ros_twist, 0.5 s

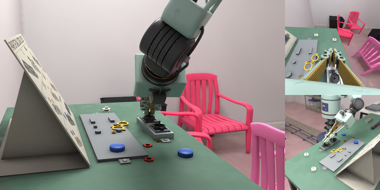R 818 664 60, 79 -16 -59, -21 -98 -1, 4. Camera -75 957 293, 94 -28 -21, -29 -96 2

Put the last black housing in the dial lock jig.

twist: {linear: {x: 0.000, y: 0.001, z: 0.016}, angular: {x: -0.02, y: 0.00, z: 0.00}}
gripper: {position: 0.000}
